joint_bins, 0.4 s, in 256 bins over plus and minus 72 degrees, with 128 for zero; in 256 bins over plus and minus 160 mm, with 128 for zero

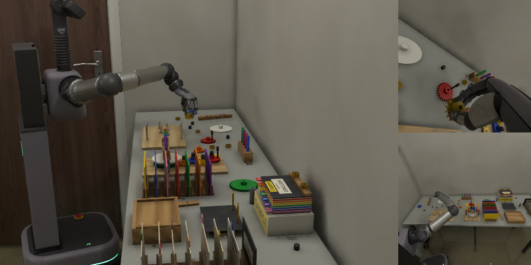R joints 138 69 49 106 69 82 -101, 506 -350 121, 0 0 -100, 70 -72 0, 14, tips 13 24 104, 20 50 105, 6 51 106, -8 36 47. Torso joints 600. Base. Camera -191 -2179 655, 36 88 -30, 93 -38 -1

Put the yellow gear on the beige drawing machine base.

122 117 134 151 130 137 159 0 128 128 128 128 128 128 128 128 128 128 128 128 128 128 128 128
